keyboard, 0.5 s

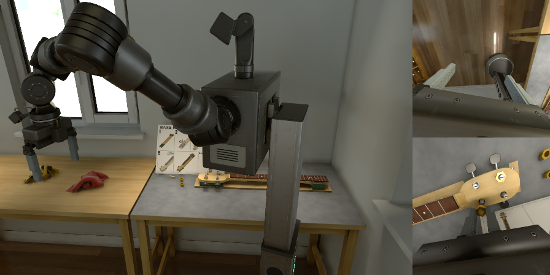R 50 773 1498, 0 100 0, -98 0 20, 21. L -403 360 706, 0 100 0, 39 0 92, 110. Base. Camera 1692, -1 38 93, 100 2 0

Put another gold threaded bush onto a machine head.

R> a2 f30 w1 x21
